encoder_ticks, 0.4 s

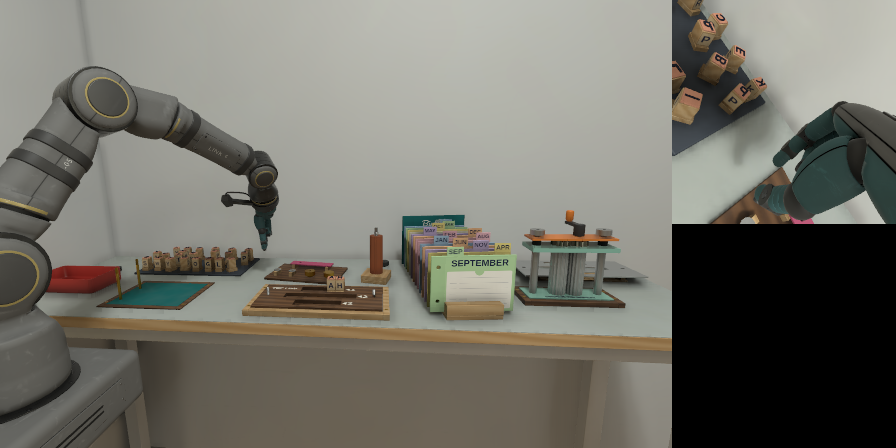R joints 21 29 -11 88 45 42 -70, 550 -187 79, 0 -1 -100, 98 21 0, 11, tips 13 23 105, 13 56 106, 5 36 62. Torso joints 441. Base. Camera -308 -474 292, 98 12 -18, 12 -99 -2
2290,2375,1926,3053,2555,2530,1255,11,13,23,105,13,56,106,5,36,62,441,0,0,2048

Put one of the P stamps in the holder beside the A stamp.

2193,2446,1946,2953,2511,2519,1355,11,13,23,105,13,56,106,5,37,62,441,0,0,2048
